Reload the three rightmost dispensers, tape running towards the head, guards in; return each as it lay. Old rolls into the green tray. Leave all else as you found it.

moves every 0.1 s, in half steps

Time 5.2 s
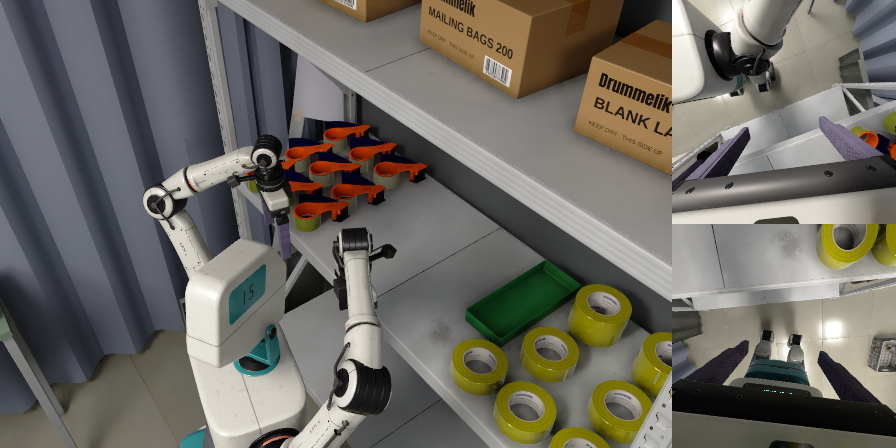C542 R500787480500600500538500408128e503736407 L451773541500600500462501593128e385742544

hold
R500498500
R500492500e500492500 L500502500e497494503
R500482500e500482500 Le492488507
R500476500e500474500 Le490484508
R500470500e500468500 Le490480510
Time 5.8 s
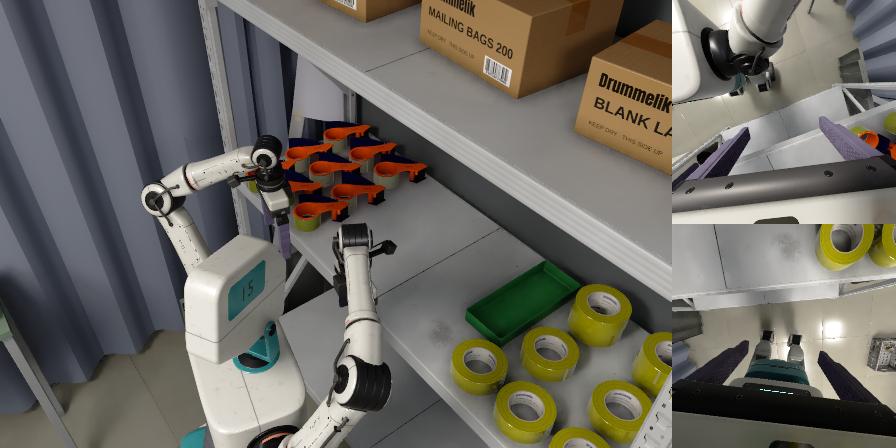C542 R500784480500600500538500408128e503732407 L451773541500600499462501593128e384739545

R500466500e500464500 Le489478512
R500464500e500462500 Le489476512
R500464500e500462500 Le489476512
R500464500e500464500 Le491478512
R500468500e500468500 Le492480510
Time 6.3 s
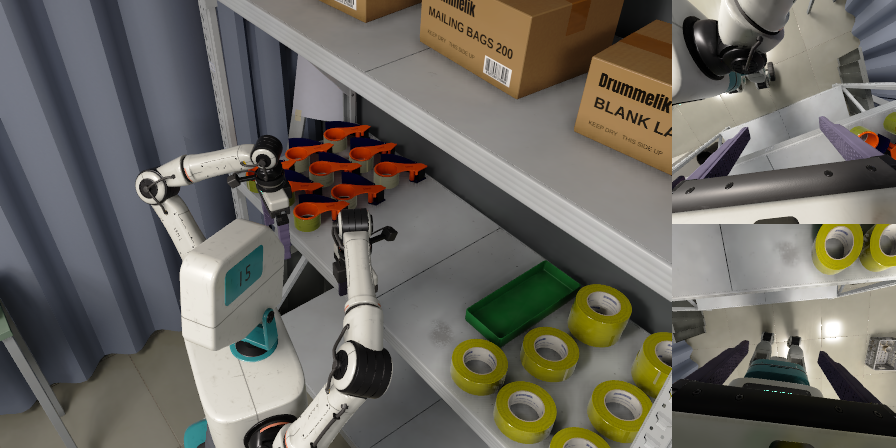C542 R500774480500600500538500408128e502722407 L451773541500600499462501593128e381733549

R500474500e500474500 L500498500e494482507
R500482500e500482500 L500498500e497488505
R500490500e500492500 Le497494503
hold
R500500500
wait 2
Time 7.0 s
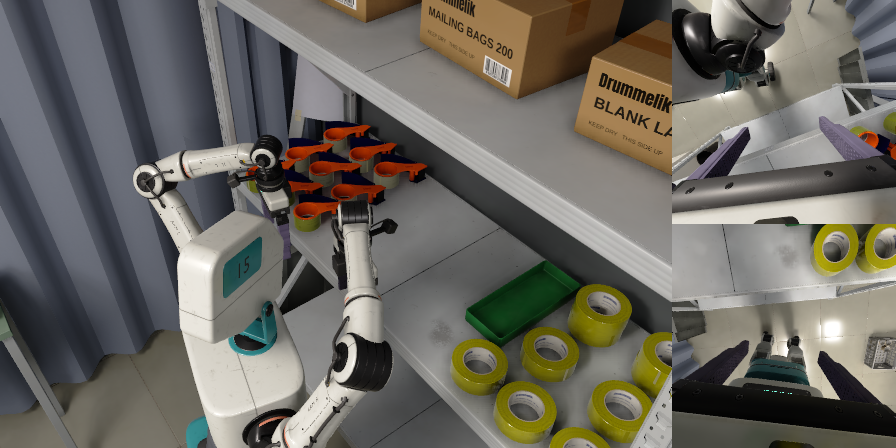C542 R500770480500600500538500408128e503718407 L451773541500600499462501593128e380730550

B500500501
B500500506
B500500513
B500500520
B500500526
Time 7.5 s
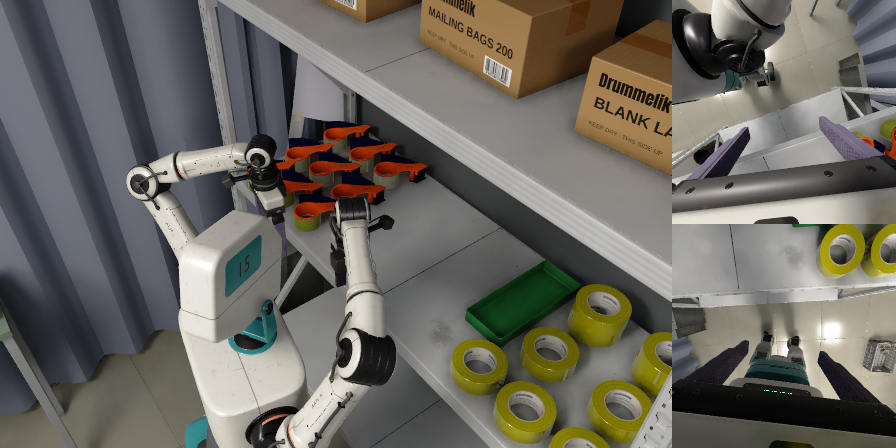C542 R498770483500600500543500410128e504718409 L447773542500600500458501591128e377730548

B500500532
B500500538
L498500500 B500500544
B500500550
R500500502 B500500555
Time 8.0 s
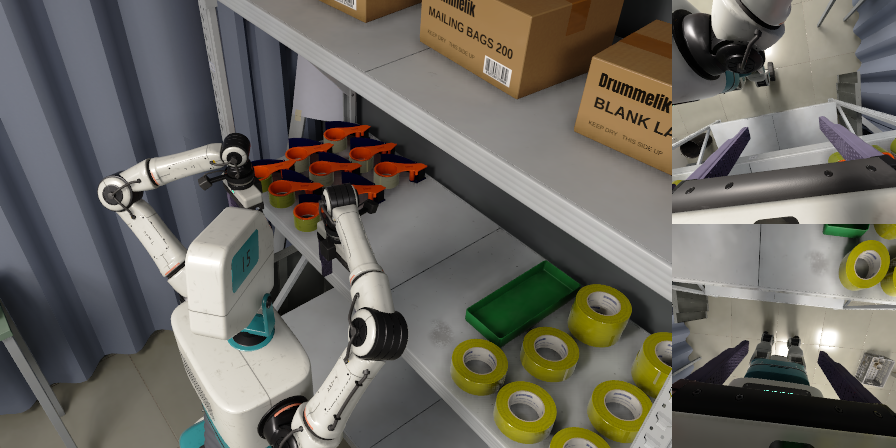C542 R492770494500600500557500418128e509718421 L431773543500600500444501583128e362730539

B500500560
B500500564
R498500500 B500500568
B500500572
L498500500 B500500575
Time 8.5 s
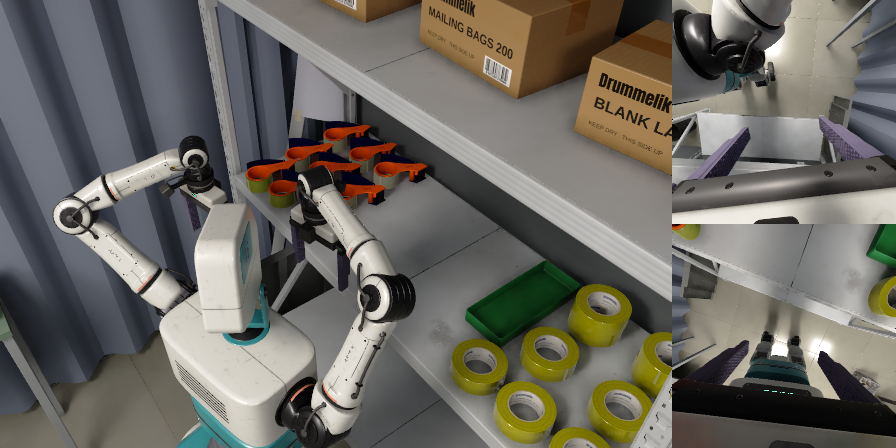C542 R478770509500600500576500435128e514718442 L407773540501600500424501565128e342730519

B500500578
B500500580
B500500582
B500500583
B500500583
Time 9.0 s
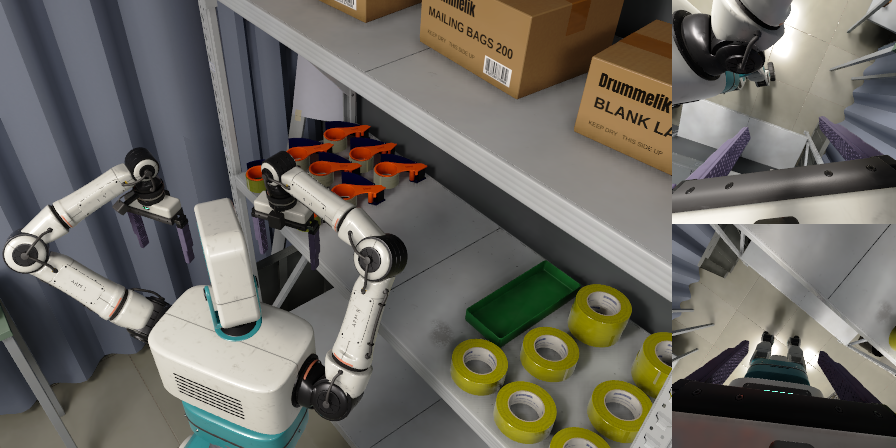C542 R458770521500600500592500462128e512718469 L380773529501600500408501539128e325730489

B500500583
B500500583
B500500582
B500500580
B500500578
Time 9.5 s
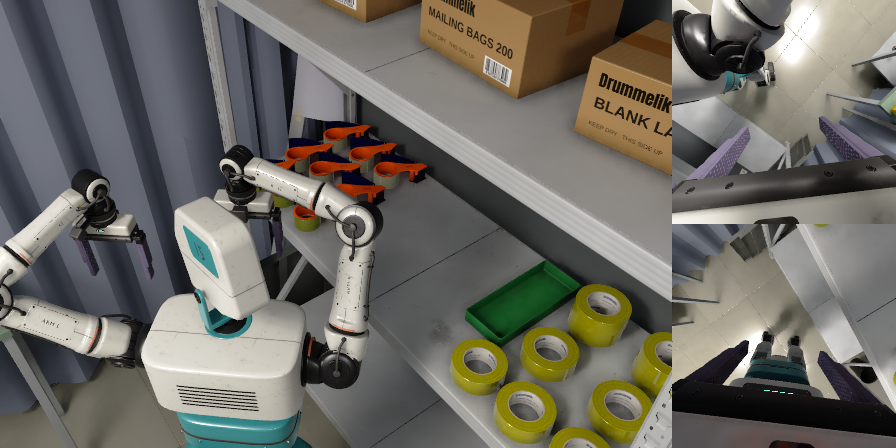C542 R434770526500600500600500493128e502718493 L358773510501600500400501508128e318730454

B500500575
B500500572
B500500568
B500500565
B500500560
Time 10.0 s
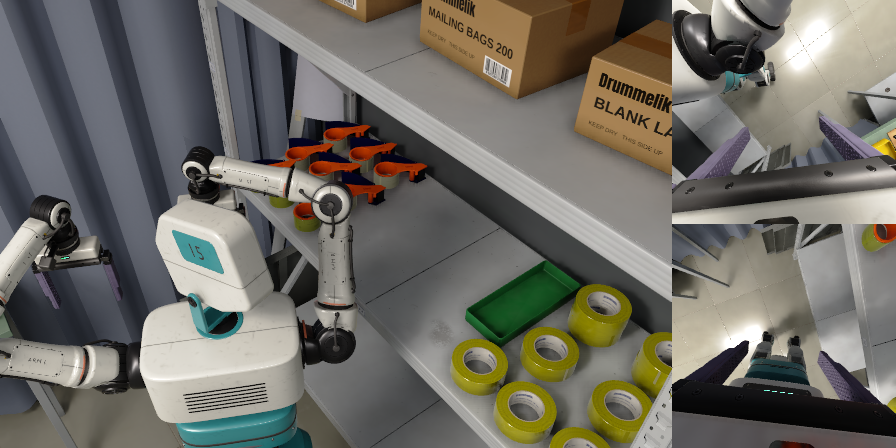C542 R414770525500600500598500519128e488718511 L345773489501600500402501482128e321730424

B500500555
L500500502 B500500550
B500500545
B500500539
B500500533
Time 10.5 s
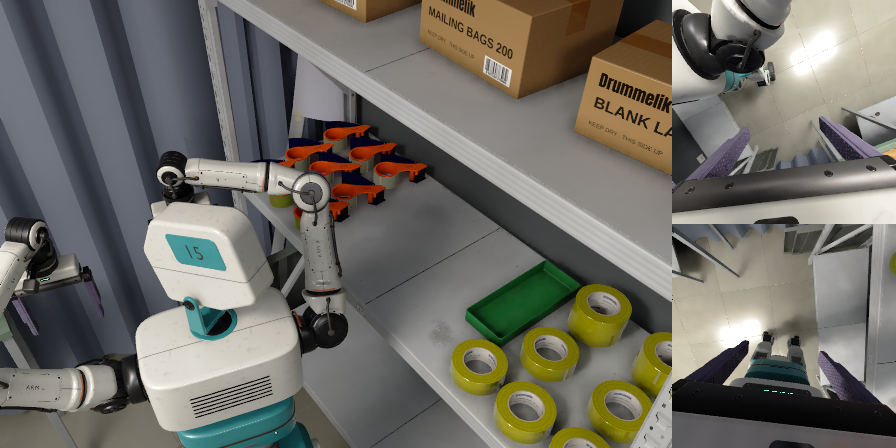C542 R401770521500600500593500536128e476718521 L340773474501600500406501465128e328730404

B500500526
B500500520
R502500502 B500500513
L502500502 B500500506
R502500500 B501500499
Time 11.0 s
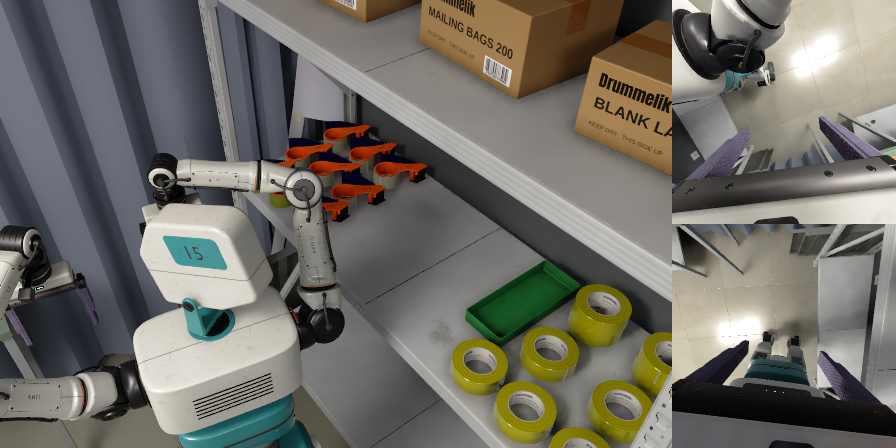C542 R398770519500600500591500541128e471718524 L339773469500600500408501460128e331730398

B503500491
B506500482
B509500472
B513500464
R502500502 B515499456
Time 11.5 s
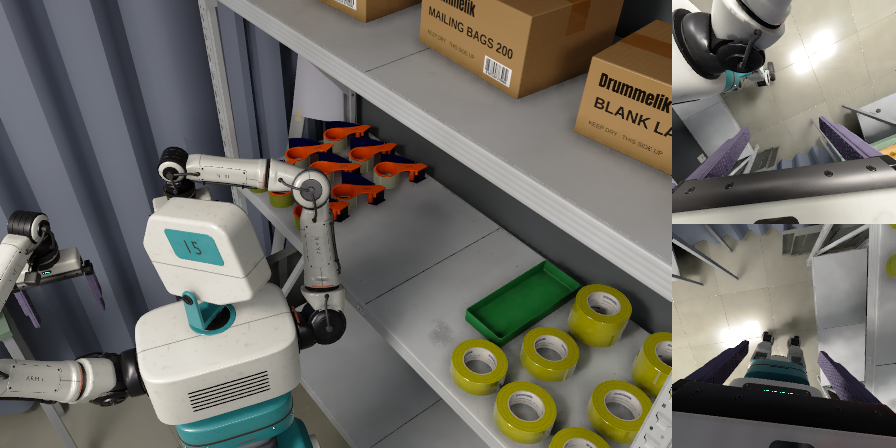C542 R403769526500600500595500532128e476718524 L339773482501600500405501469128e326730410

B518499448
L502498502 B520499441
B522499435
B523498430
B525498426
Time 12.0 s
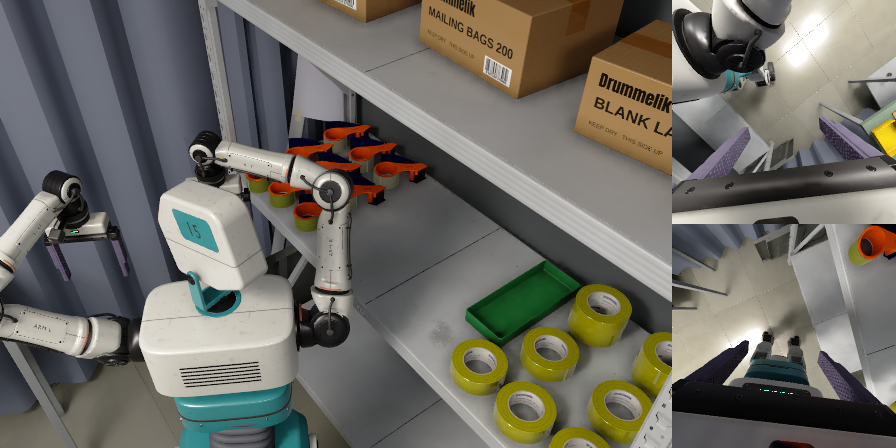C542 R419769542500600500600500508128e488718522 L346773515501600500400501493128e316730446

R502500500 L502500500 B526498423
B526498421
B527498420
B527498420
B526498422
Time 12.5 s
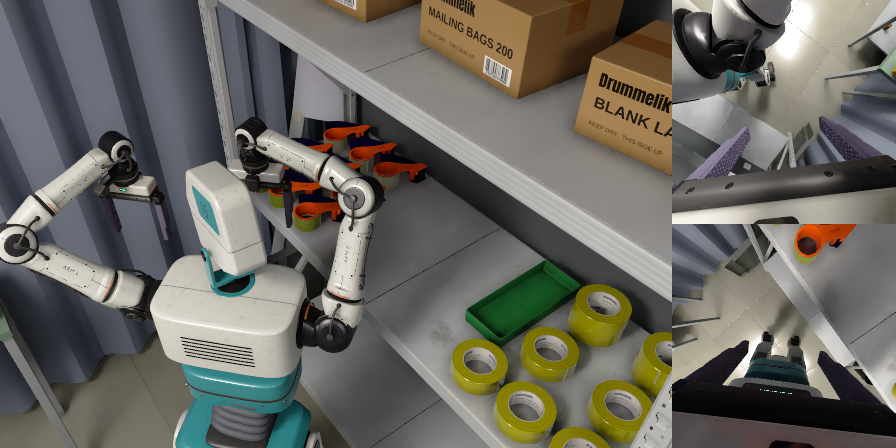C542 R443770555500600500597500477128e503718516 L366773551500600500403501523128e316730494

B525498424
B525499427
B524499431
B522499436
B519499442
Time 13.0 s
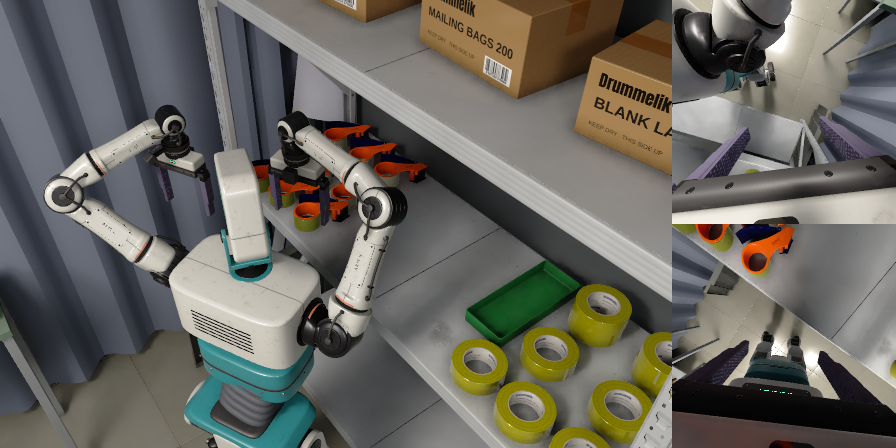C542 R467770561500600500588500453128e515718506 L391773577500600500412501548128e329730536

B517499449
L498500498 B514499457
B512499465
R498500500 L498500500 B509500473
B506500482
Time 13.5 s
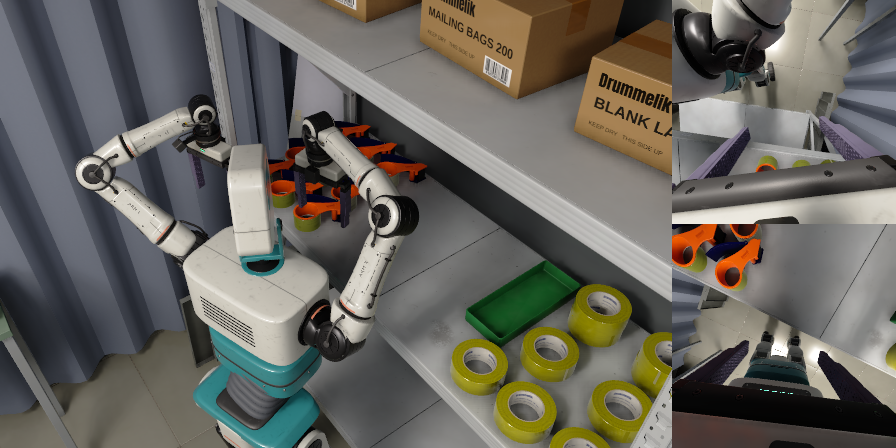C542 R480770560500600500580500441128e520718499 L407773587500600500420500560128e341730558

L496500499 B503500492
hold
hold
hold
hold
hold
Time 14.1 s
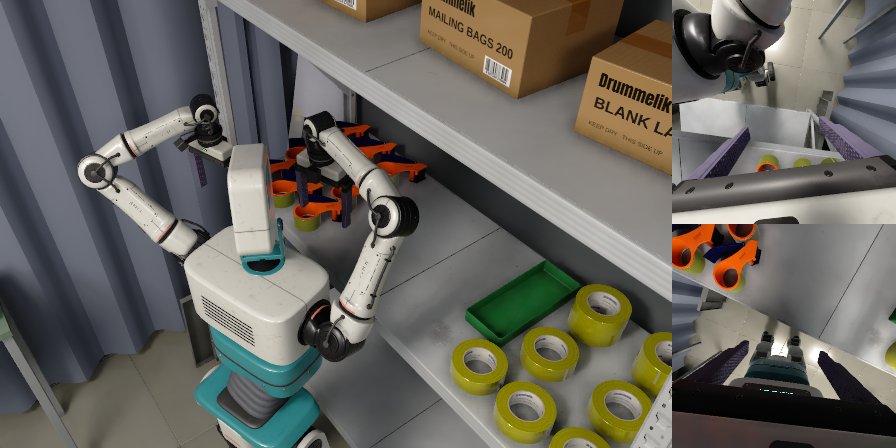C542 R480770560500600500580500440128e520718499 L407773588500600500420501560128e342730560

hold
L498500502498496498500
L495498505497488493500
L492498508497480487500
L490498510496476483500e470534506
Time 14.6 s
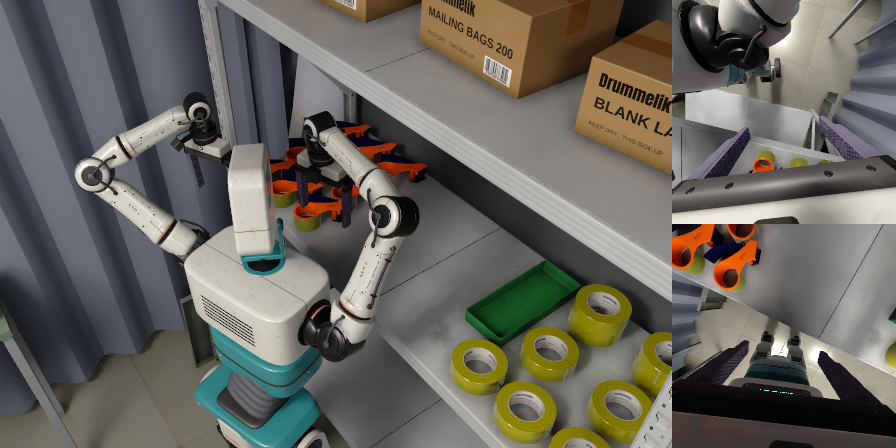C542 R480770560500600500580500440128e520718499 L406773589508600498415508551128e339733560

L487498512492470480500e467542509
L489500514489464477500e465548511
L488502516485460476500e464556515
L490502518481458475500e465564521
L493506521477458475500e468570526
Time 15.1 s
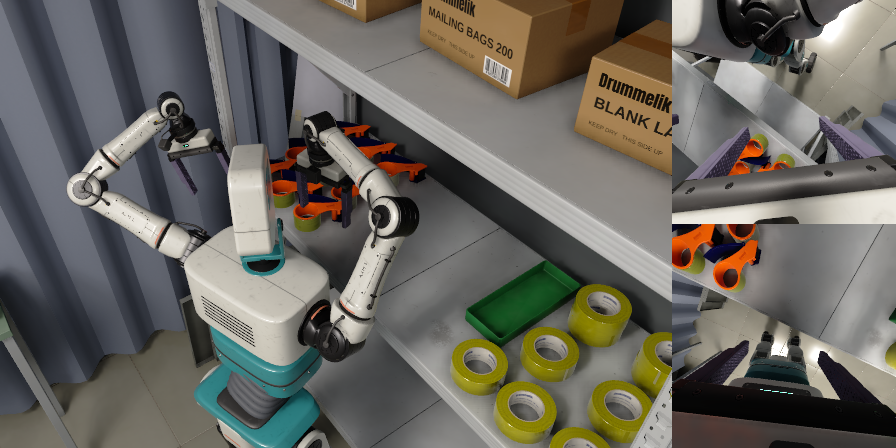C542 R480770560500600500580500440128e520718499 L403773593533594491407534515128e329748563

L499508522471458473500e472576533
L506508520465460474500e479580540
L514510519462462479500e489578549
L522510519459466483500e502576558
L533510515455470488500e513572564
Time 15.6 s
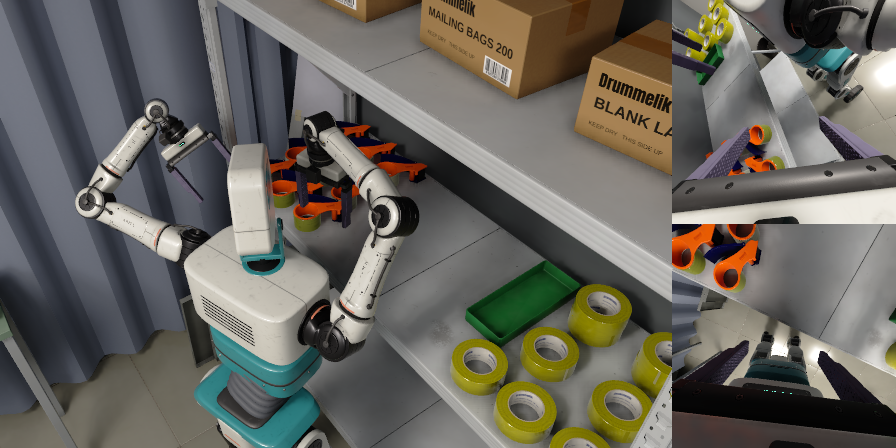C542 R480770560500600500580500440128e520718499 L407775599558578476419549467128e325769575

L543508511452474494500e525562571
L549504509453478500500e537550576
L556500504456482507500e547540576
L562498497458484513500e558528574
Re500498498 L568496498461482520500e561512568
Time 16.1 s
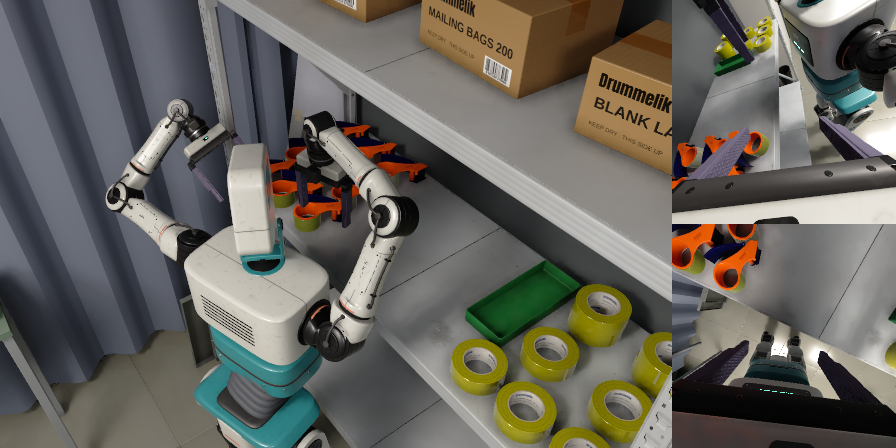C542 R480769560500600500580500440128e520718499 L422776600560567456427524436128e336782596

L572498506462476526500e564496561
L580498509462472535500e569482558
L578502507468472536500e571476552
L571502503476472536500e565472541
L564502500482472535500e561464532
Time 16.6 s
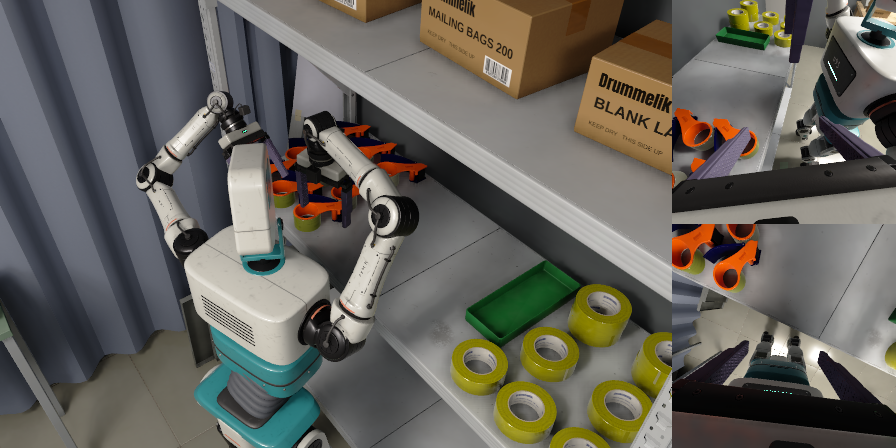C542 R480770560500600500580500440128e520718499 L442776602549571449445480419128e355778611

L558502498488472534500e553460522
L552502497491472531500e550462517
L545502500494474527500e543464511
L535504499497478524500e534464505
L527504500500482518500e526470502
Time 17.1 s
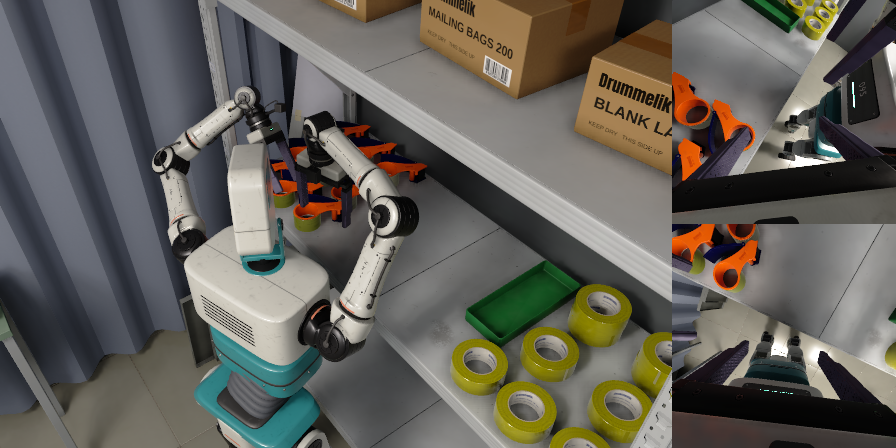C542 R480770560500600500580500440128e520718499 L454777601539580455473463411128e368767616

L521502498499486512500e516478499
L515500499500490508500e512486501
L506500501501494504500
hold
L500500500
hold
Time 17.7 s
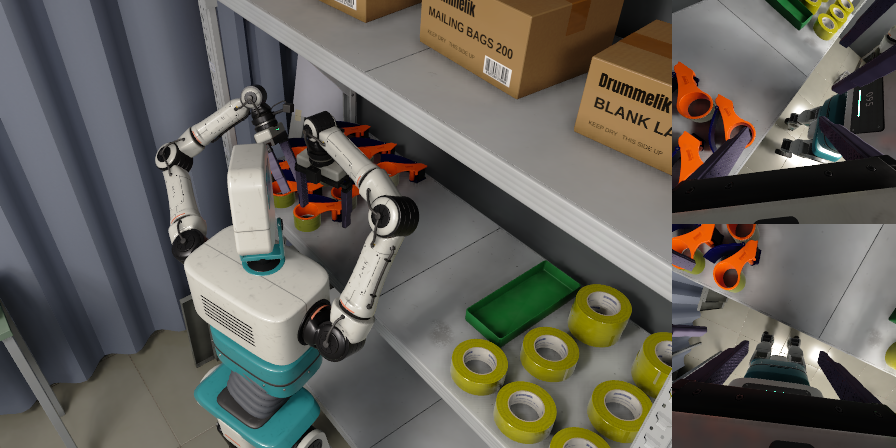C542 R480770560500600500580500440128e520718499 L457777601537582458482462409128e371764616

hold
R503500503501502506460 L501510504503500503460
R507498506501506513460 L501520513508500508460
R515496507504510521460 L502534521515500516460
R518496512506514528500 L502546529522498519460
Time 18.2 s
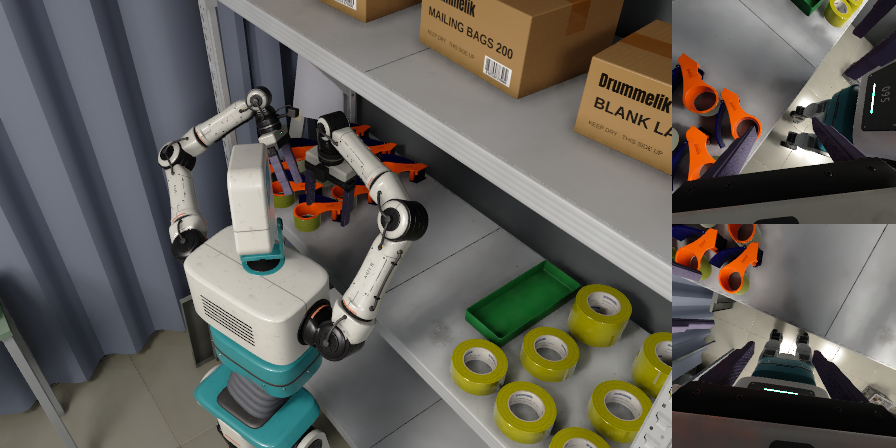C542 R482769562488599502576511436096e525720497 L457783605530589465485468406092e373763616

R520496512505516532460 L503554531524498522460
R518494512505514532460 L503554533524500522460
R519492514505514532479 L501554533526500522460
R519492514505516534500 L501552533526498522460
R519492514507516534500e545530473 L501550533526498522472
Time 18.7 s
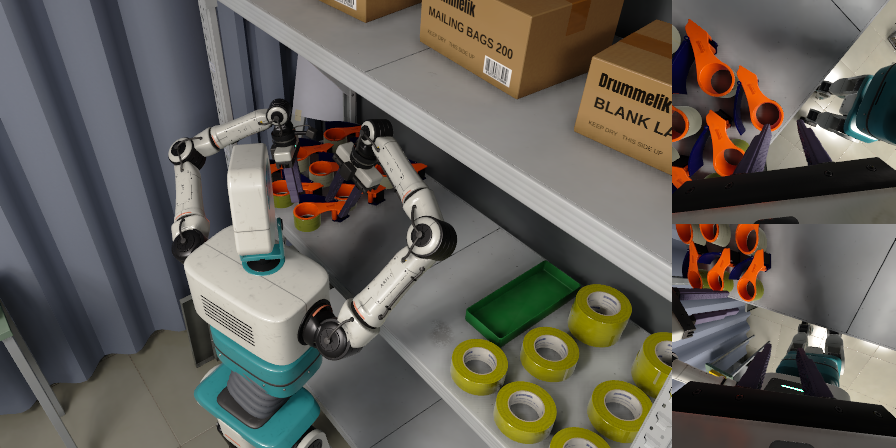C542 R488767566459590511558535427046e540728492 L457797614511599487490488401048e380761618

R519492514507516532500 L501548531524500520500e529488500
R521492515505516532500 L501536523519500516500e521486498
R521490515505514532500 L501522515512500511500e513486497
R521490515505514532500 L500510508
R522490513505516532500 L499502504502500500500
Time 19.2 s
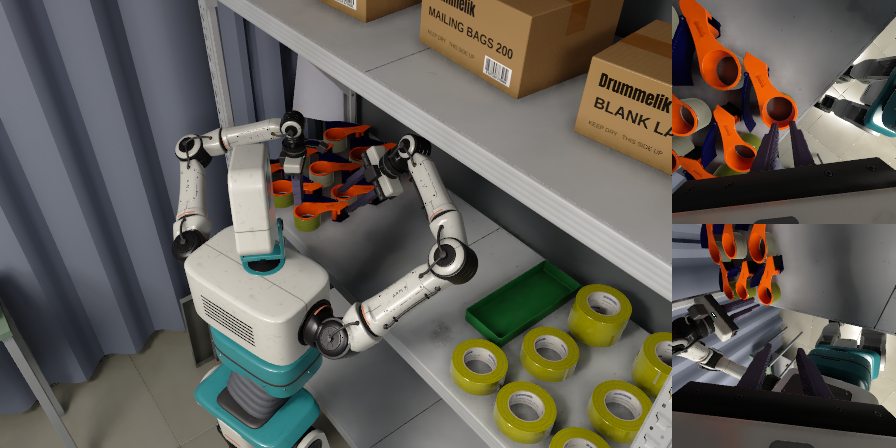C542 R493765570436573523533554423046e551738485 L458804618500600499491499400020e385758617

R521490515505516532500 L500500500
R523490515505514532500
R525488516505514532500
R525488516505516534500
R526488514507516534500
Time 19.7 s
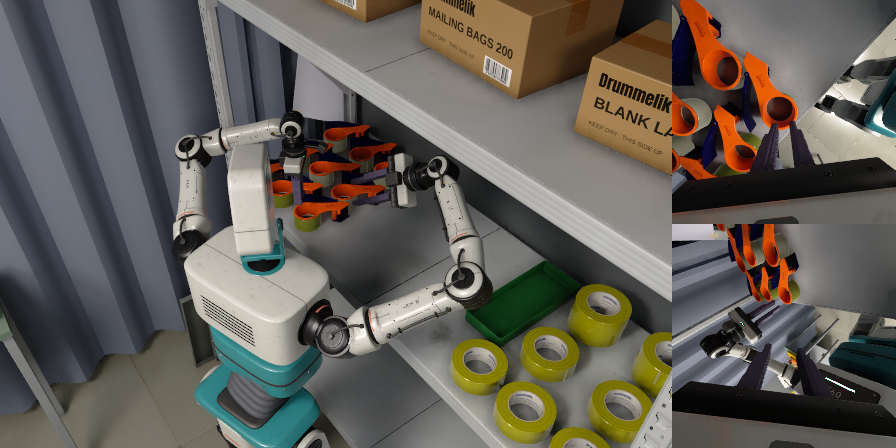C542 R500762574421549537503563423046e560749478 L458804618500600500491500400020e385758617

R526488514507516532500
R525488516505514532500e516534475
R525488516505514532500
R527488516505516532500
R528488514505516532500
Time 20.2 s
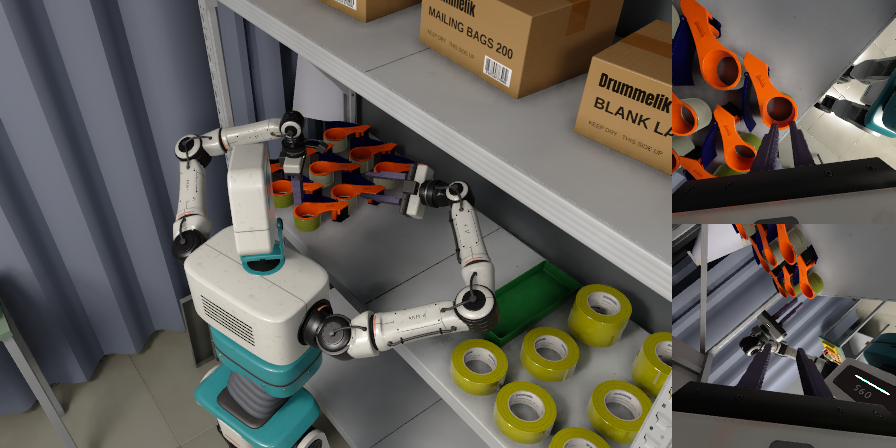C542 R507758578417521551472563428046e564760471 L458804618500600500491500400020e385758617

R528486514507514532500
R528488514505514532500
R524492511503512523500
R515494505503508515500
R507496504502504509500
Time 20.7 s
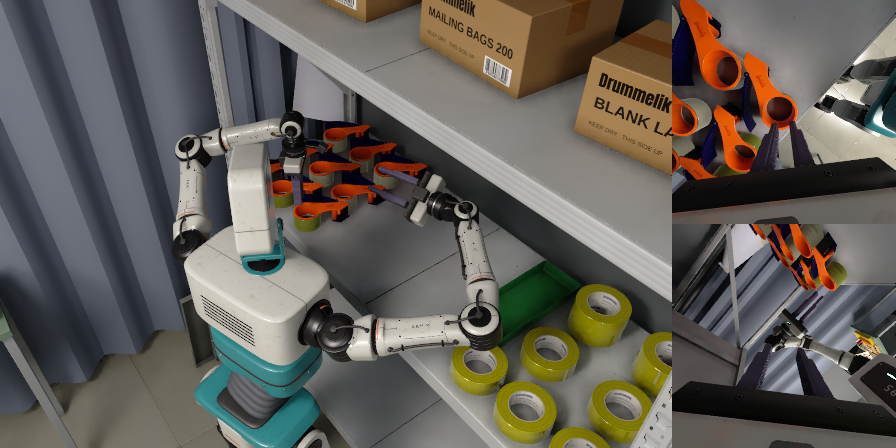C542 R513756581420501560451558435046e567769467 L458804618500600500491500400020e385758617

hold
hold
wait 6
R498498500
hold
R498500500
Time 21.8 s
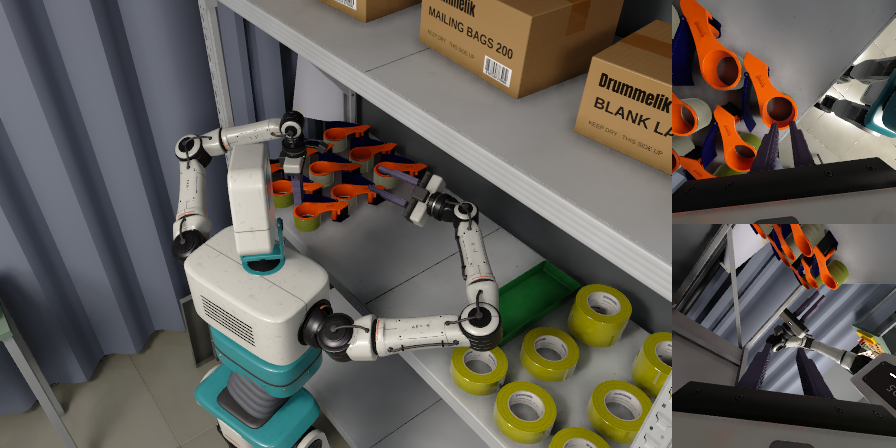C542 R513755581420500560451557435046e567769467 L458804618500600500491500400020e385758617

hold
hold
L507514504
L515528505
L521546507500502500500
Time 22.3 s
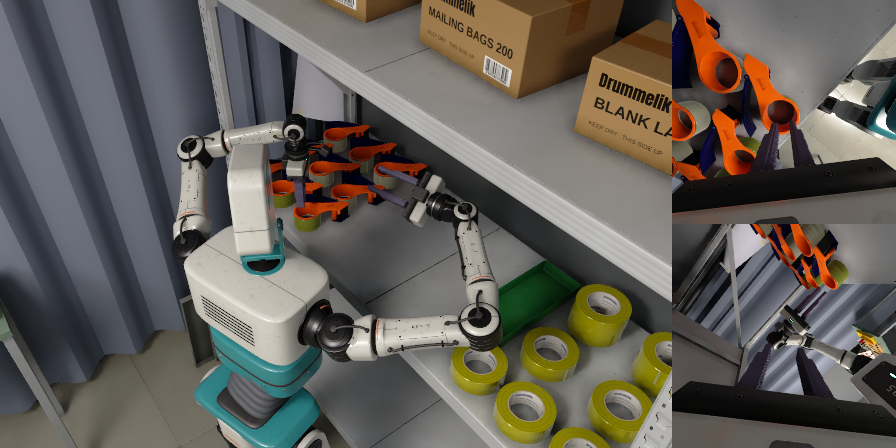C542 R513756581420500560451557435046e567769467 L460809619500600500491500400020e387759618

L521558509
L513560505
L506552501
L502538500
L500524500
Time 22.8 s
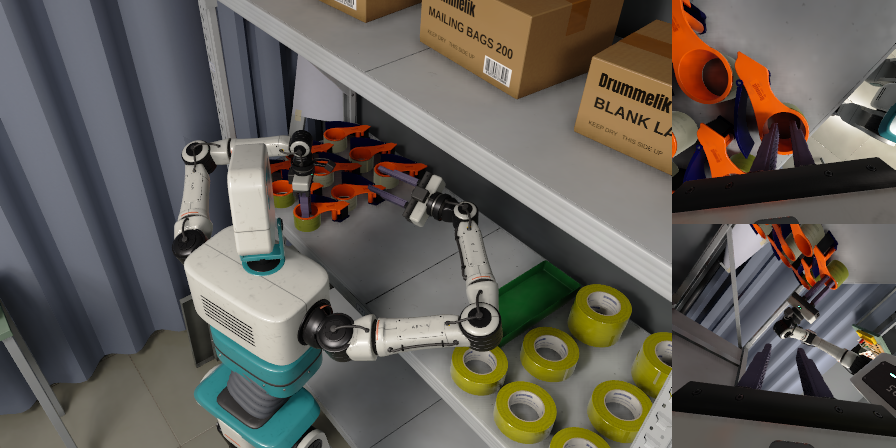C542 R513756581420500560451557435046e567769467 L462822620500600500490500400020e388765620

L500512500
hold
hold
L500500500500500500538
L500502500
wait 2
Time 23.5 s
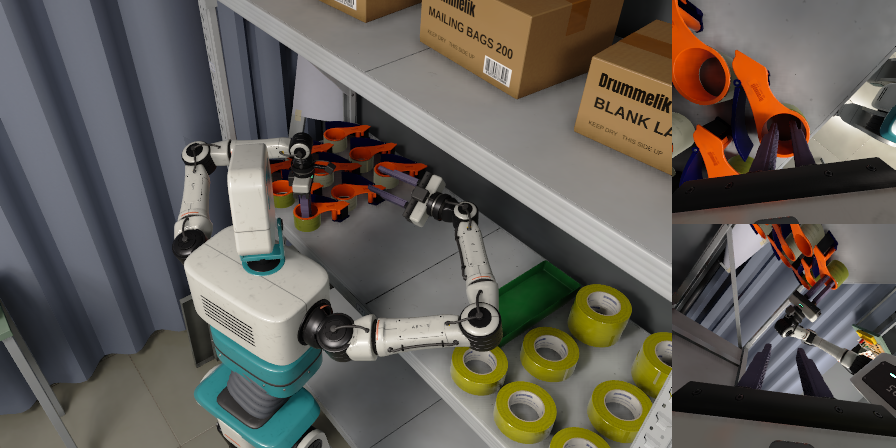C542 R513756581420500560451557435046e567769467 L462823620500600500490500400033e388766620

hold
L500498500
L500486500
L500466500
L502440498500500498500
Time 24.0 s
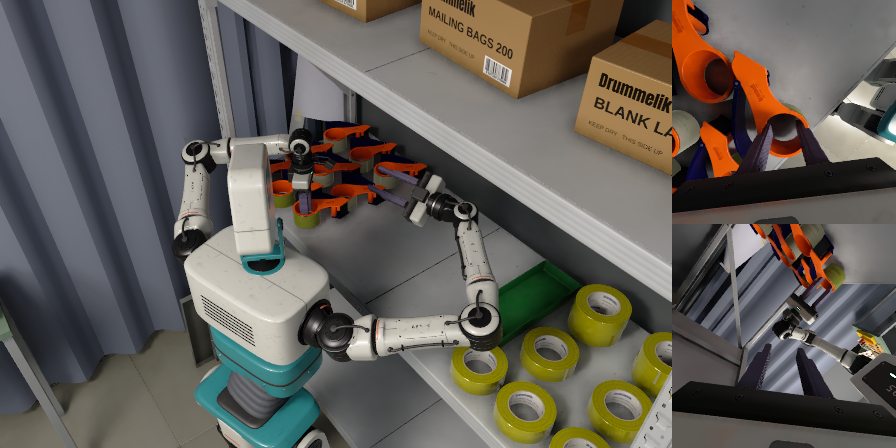C542 R513756581420500560451557434046e567769467 L462819620500600500490500400044e388765620

L505424495497500495500
L515428487490500488500e500474492
L525444481484500480500
L532456476481498475500
L535464473479498473500
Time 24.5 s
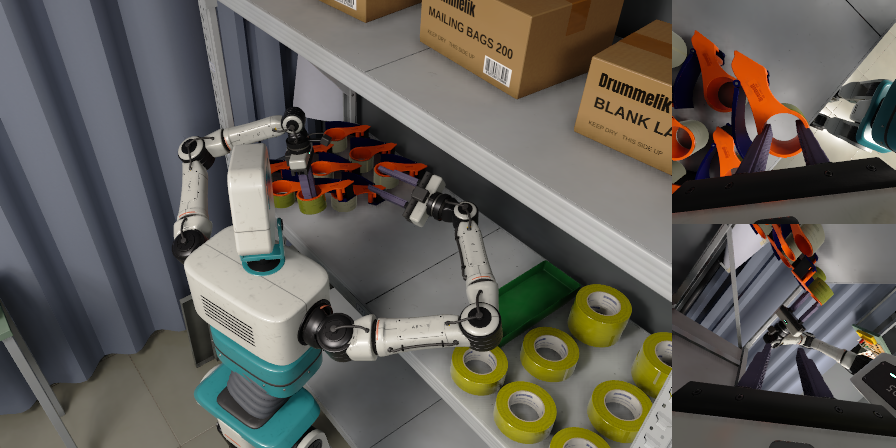C542 R513756581420500560451557434046e567769467 L468802615516598487490489401044e387761618

L537466473477498473500
L535464473475500472500
L535462473478500471500
L535462473478498471500
L535460473477498473500
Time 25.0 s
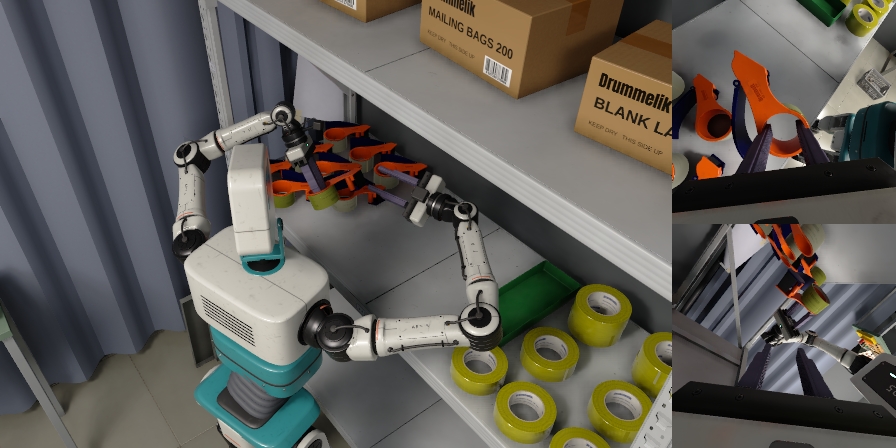C542 R513756581420500560451557435046e567769467 L478792608541585467485471406044e383765619

L535460473477498473500
L535460473476498470500
L535460473476500470500
L534458475478500471500
L532458474477498473500e487520501
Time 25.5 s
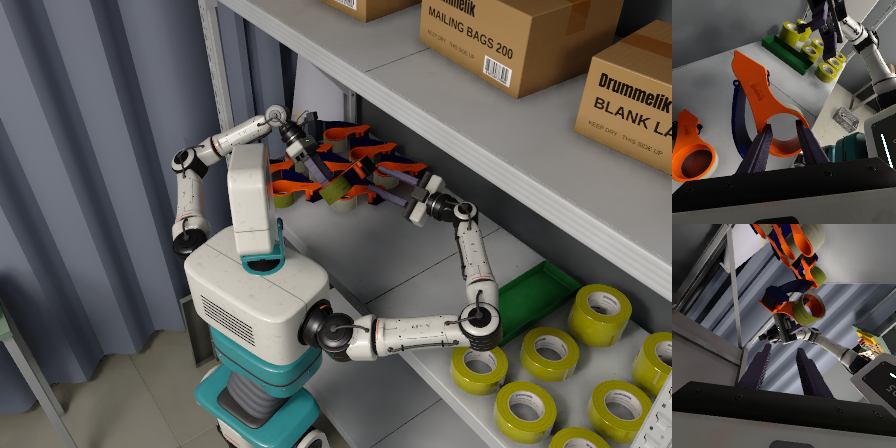C542 R513756581420500560451557434046e567769467 L488781601562562452476456413044e380772620

L532458474477498473500e487522501
L532458476478498471500e491526502
L532456476478498471500e493528503
L530456476478500471500e498528502
Re498498498 L530456476477500473500
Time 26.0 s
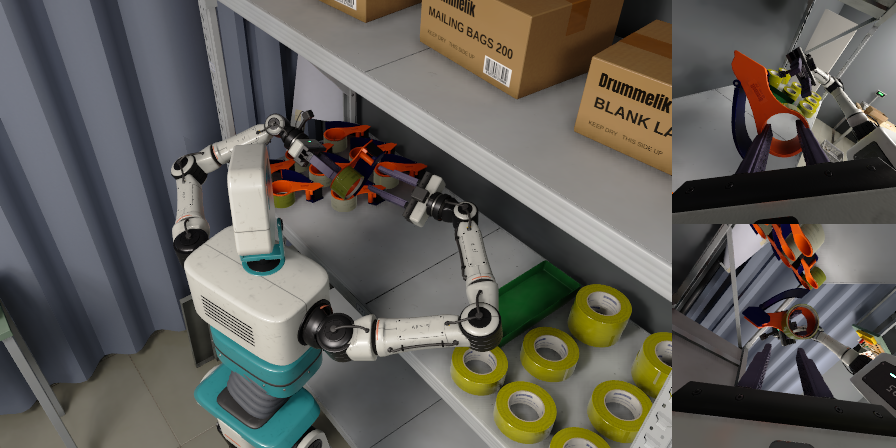C542 R513756581420500560451557434046e567769467 L496769594575532442464447424044e378778621

L529458478475498472500
L527456477478498471500
L525460479479500473500
L522468484482500480500
L514480491489498485500
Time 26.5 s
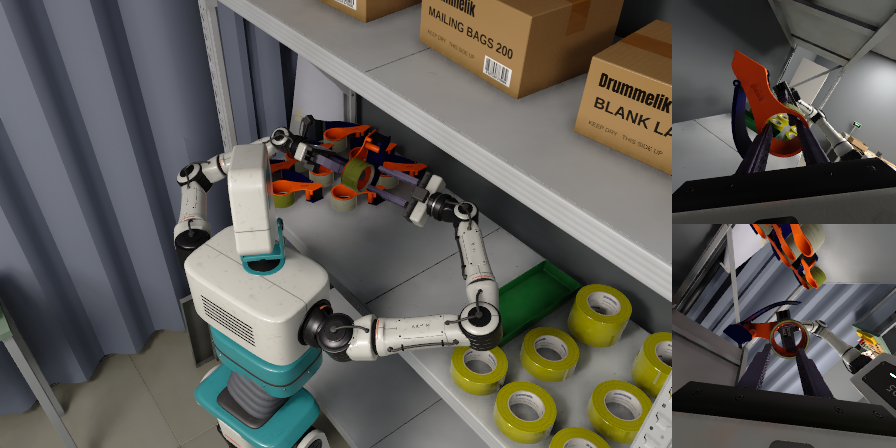C542 R513756581420500560451557434046e567769467 L503759589580503440452442434044e380787622

L506488493495500493500
L501496496498500498500
hold
L500500502
hold
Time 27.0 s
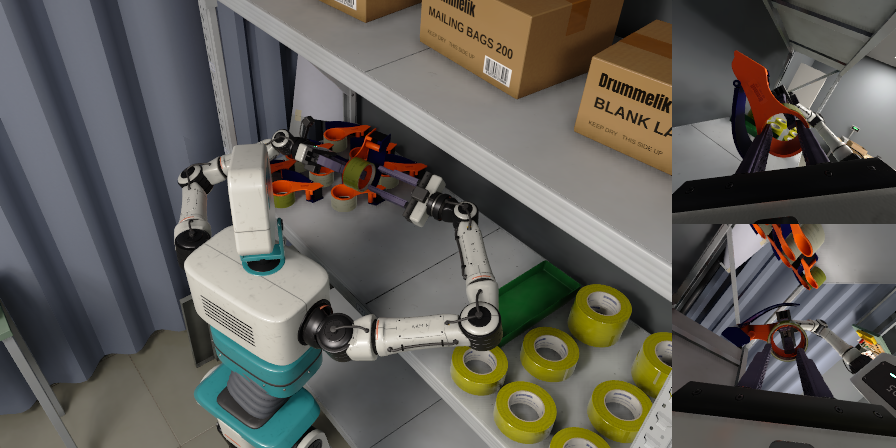C542 R513756581420500560451557434046e567769467 L504758589580500440451442434044e381788622

hold
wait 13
R495504505
R488510510
R480512516
R475510519
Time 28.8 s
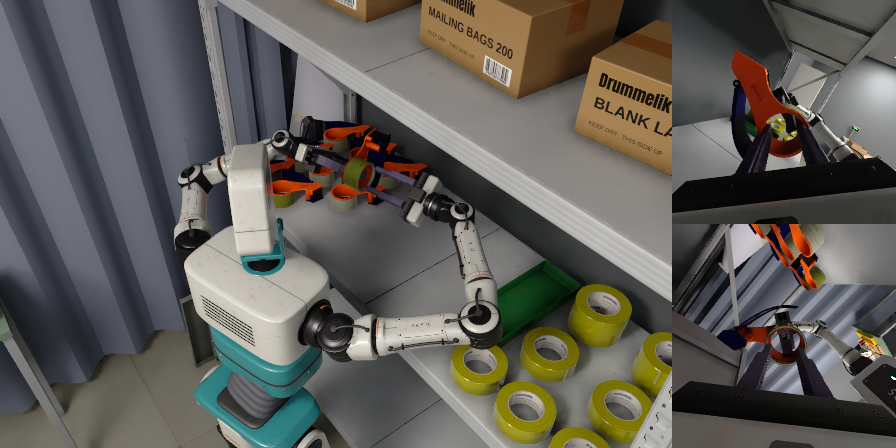C542 R511757583420500560451557434046e567769469 L504758589580500440451442434044e381788622

R475506519
R478502518
R483500513
R488500508
hold
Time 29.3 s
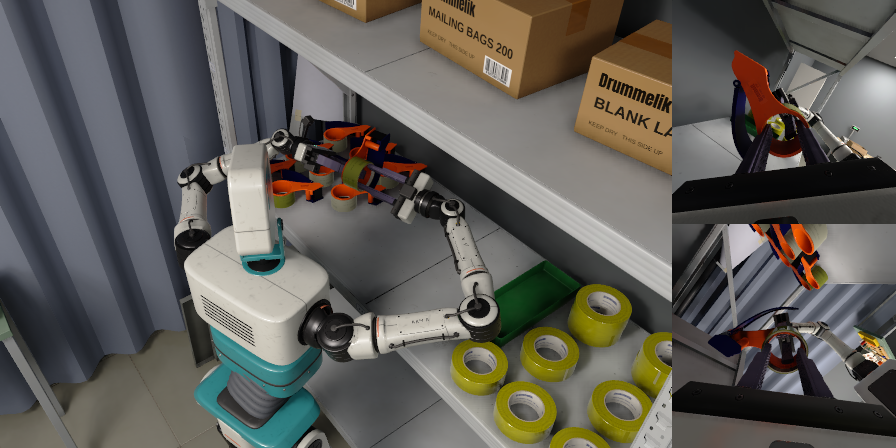C542 R506758587420500560451557435046e567769472 L503758589580500440451442434044e380788622

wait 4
R494500501500500500522
R496500501
R496500499
hold
R496500499
R500500500
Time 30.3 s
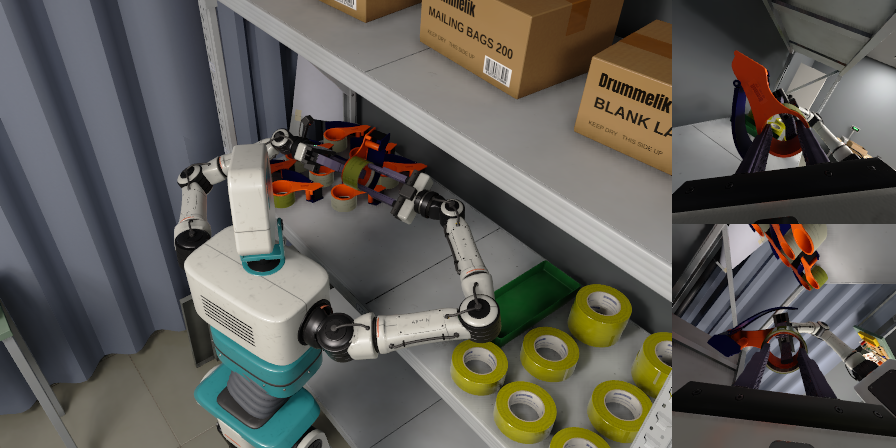C542 R506758587420500560451557435051e567769472 L503758589580500440451442434044e381788622

R502498498
R505498495
R510498494 L500500500
R516498493 L499500504
R520498492 L496498509500498500500
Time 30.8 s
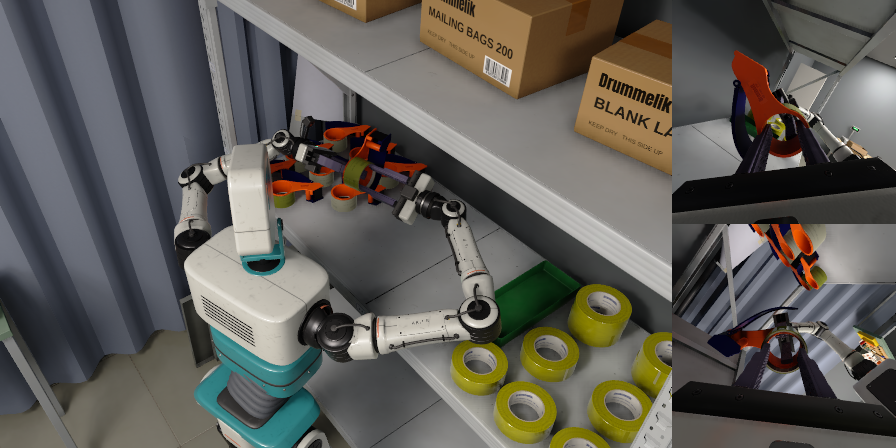C542 R507758586420500560451557434051e567769471 L504758588580500440451442434044e381788622

R524496491502502500500 L493498513
R529496490502504500500e498496479 L490498516
R534496487e498498479 L489498520
R538496486 L487496524
R540496486502504502500 L484496525500496500500
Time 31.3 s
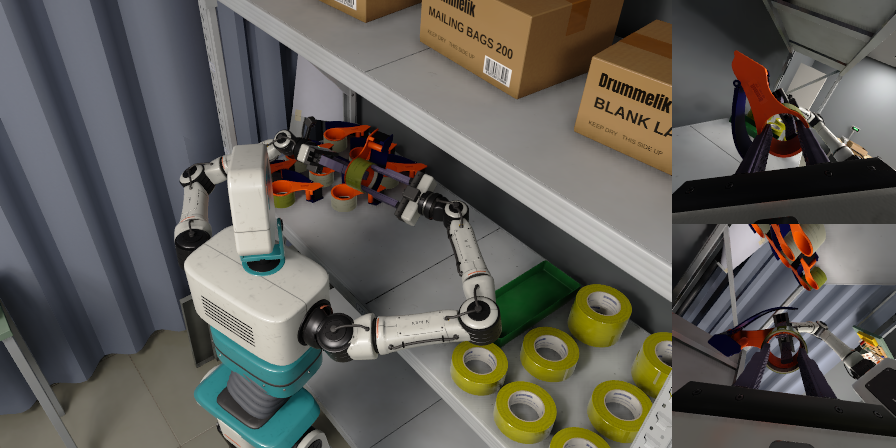C542 R508758585420500560451557435051e567769470 L505758588580500440451442434044e382788622

R540496486 L482496527
R540496486 L481496529
R542496487
hold
hold
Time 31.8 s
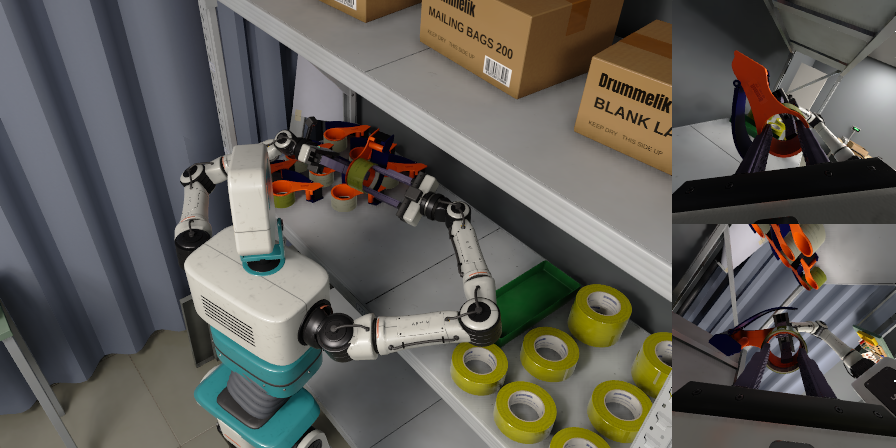C542 R509758585420500560451557435051e567769470 L506758587580500440452442434044e383788622

R538496486
hold
R540496486
hold
hold
hold
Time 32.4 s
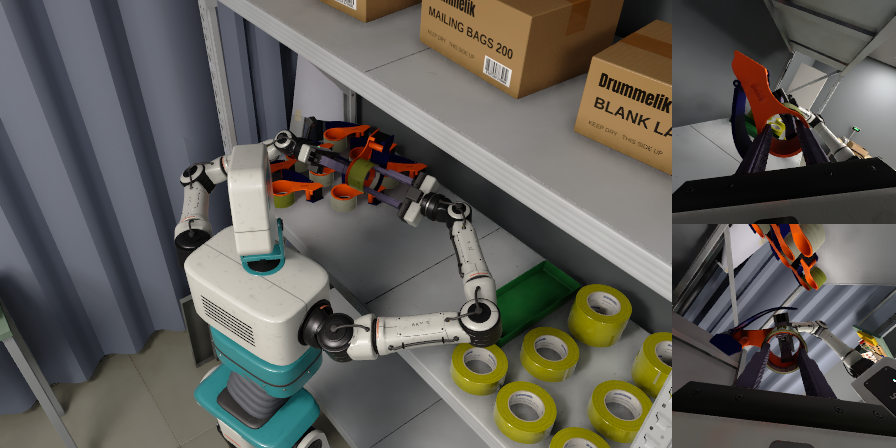C542 R510758584420500560451557435051e567769469 L506758587580500440452442434044e383788622

R538496486
R540496486
hold
hold
R537496488
R538496486
